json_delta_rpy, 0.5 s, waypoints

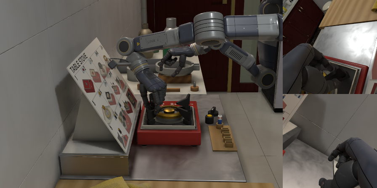R 518 -121 152, 48 9 -87, 88 -2 48, 27, tips 15 18 125, 15 75 125, 6 44 74, -10 40 66, -21 39 60. L 564 234 117, -5 3 -100, 73 -68 -6, 9, tips 15 -30 125, 15 -64 126, 7 -43 68, -10 -40 60, -22 -40 54. Base. Camera 486 1432 605, 9 -94 -34, -100 -8 -3

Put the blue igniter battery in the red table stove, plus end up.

{"right": {"position": {"x": -17.2, "y": 22.5, "z": -5.0}, "rotation": {"roll": 2.3, "pitch": 1.3, "yaw": -1.4}, "grip": 0.15, "thumb": {"thumb_x": 0.1, "thumb_y": 7.6, "thumb_z": 0.0}, "index": {"index_x": 0.1, "index_y": -7.8, "index_z": 0.0}, "middle": {"middle_x": 0.0, "middle_y": 0.0, "middle_z": 0.1}, "ring": {"ring_x": 0.0, "ring_y": -0.1, "ring_z": 0.0}, "little": {"little_x": 0.3, "little_y": 0.0, "little_z": 0.1}}, "left": {"position": {"x": -17.3, "y": 1.7, "z": 37.7}, "rotation": {"roll": 0.2, "pitch": -2.0, "yaw": -7.3}, "grip": 0.10, "thumb": {"thumb_x": 0.1, "thumb_y": 0.4, "thumb_z": 0.0}, "index": {"index_x": -0.2, "index_y": -0.1, "index_z": 0.0}, "middle": {"middle_x": -0.5, "middle_y": -1.1, "middle_z": 5.3}, "ring": {"ring_x": 0.0, "ring_y": -0.7, "ring_z": 5.1}, "little": {"little_x": 0.5, "little_y": 0.2, "little_z": 4.1}}, "base": {"forward": 0.0, "left": 0.2, "turn_left": 0.0}}
